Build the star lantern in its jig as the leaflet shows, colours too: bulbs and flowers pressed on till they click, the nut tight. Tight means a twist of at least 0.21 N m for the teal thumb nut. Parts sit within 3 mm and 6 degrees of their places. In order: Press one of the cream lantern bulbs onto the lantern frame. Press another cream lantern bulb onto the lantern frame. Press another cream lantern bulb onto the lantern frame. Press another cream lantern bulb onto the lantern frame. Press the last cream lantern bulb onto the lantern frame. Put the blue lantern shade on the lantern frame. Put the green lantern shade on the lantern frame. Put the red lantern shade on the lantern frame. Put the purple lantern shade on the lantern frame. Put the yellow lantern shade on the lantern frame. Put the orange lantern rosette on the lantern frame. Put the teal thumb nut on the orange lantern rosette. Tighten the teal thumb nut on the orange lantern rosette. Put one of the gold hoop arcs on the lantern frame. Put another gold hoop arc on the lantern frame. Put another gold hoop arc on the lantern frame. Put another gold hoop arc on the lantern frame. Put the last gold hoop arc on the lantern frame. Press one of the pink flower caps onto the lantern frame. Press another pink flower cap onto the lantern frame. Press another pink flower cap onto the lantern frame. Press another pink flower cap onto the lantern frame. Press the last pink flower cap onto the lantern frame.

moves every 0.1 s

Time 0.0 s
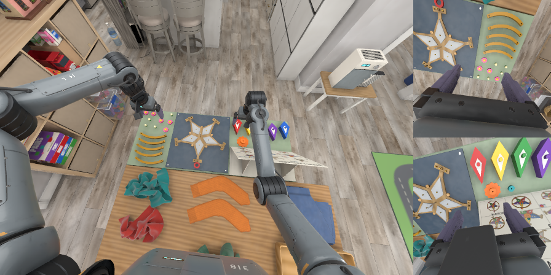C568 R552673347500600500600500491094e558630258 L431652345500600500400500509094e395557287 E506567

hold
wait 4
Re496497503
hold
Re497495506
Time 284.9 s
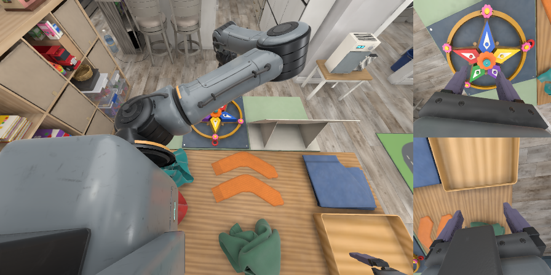C564 R620648201514599503506502400094e533631189 L520650388500600500449500414065e540553324 E586563

hold
hold
hold
hold
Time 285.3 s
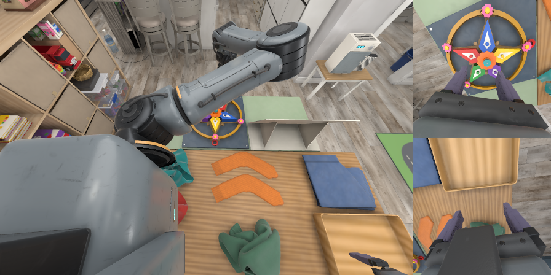C564 R620648201514599503506502400094e533631189 L519651388500600500449500414065e540553324 E586563

hold
hold
hold
hold
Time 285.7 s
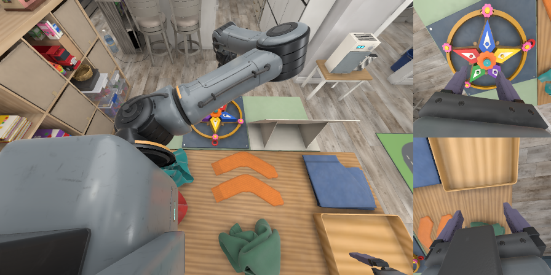C564 R620648201514599503506502400094e533631189 L519651388500600500449500414065e540553324 E586563

done
